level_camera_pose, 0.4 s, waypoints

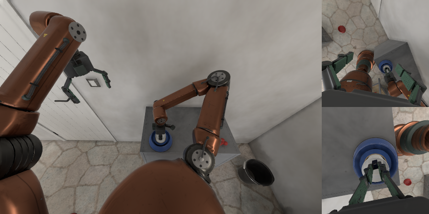R -3 757 355, 0 100 0, 3 0 -100, 19. L -323 357 389, 0 100 0, 72 0 70, 138. Camera 826, 0 76 65, 100 0 0
R499689339500600500503500400019 L419589347500600500572500570138

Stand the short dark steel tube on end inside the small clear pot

R499689339500600500503500400034
